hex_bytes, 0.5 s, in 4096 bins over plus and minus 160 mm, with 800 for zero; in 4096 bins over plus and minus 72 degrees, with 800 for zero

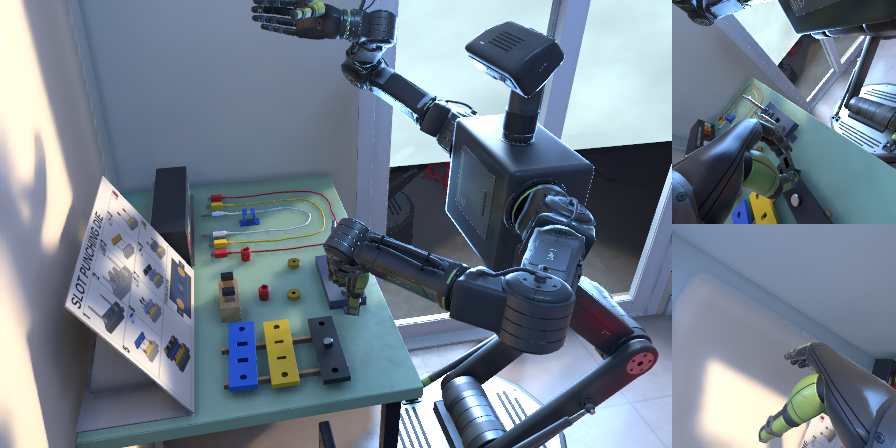R -116 251 1209, -72 -17 -67, -68 -2 73, 96, tips 15 -12 123, 21 106 124, 4 106 125, -13 107 122, -28 104 102. L 36 709 877, -5 100 -1, -8 -1 -100, 25, tips 15 -26 124, 24 -66 126, 6 -67 125, -10 -41 57, -21 -40 53. Camera 815, 0 52 85, 100 0 0

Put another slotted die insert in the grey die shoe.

80080080080080080000080080080080080080080080080080080080080080080078A5AD6BE8746AA499E3B8008008008008008008008008007F97EF7F2800800800
